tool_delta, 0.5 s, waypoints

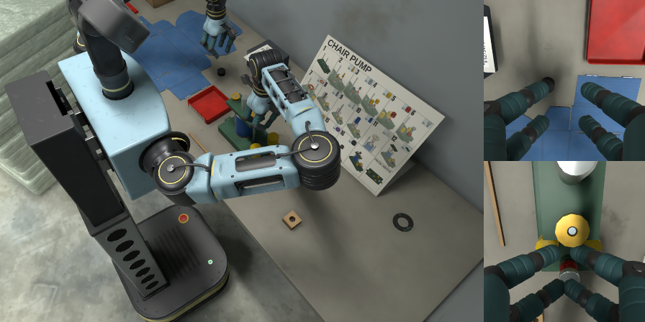R 59 838 692, 0 100 0, 79 0 61, 7, tips 18 -11 127, 19 13 128, -19 6 126, -19 -6 126. L -77 839 1014, 0 100 0, -76 0 -65, 28, tips 18 22 131, 19 -22 131, -19 -23 131, -19 22 131. Base. Camera 999, 0 83 55, 100 0 0

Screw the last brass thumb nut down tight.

R540517500500500500514t500491505i500506503m500513505r500488505 L501501499500500500499t500500500i500500500m500501500r500500500 B500500500
